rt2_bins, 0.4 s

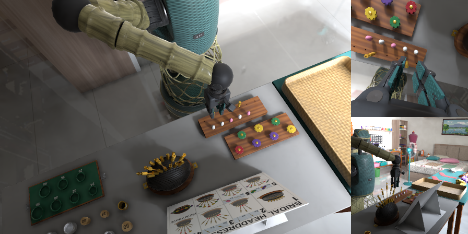R 657 -121 149, -1 -3 -100, 0 -100 3, 28. Base. Camera 1040 -317 1001, -44 4 -90, 35 93 -13

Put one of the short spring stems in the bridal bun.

0 126 130 119 129 128 128 192 128 128 128
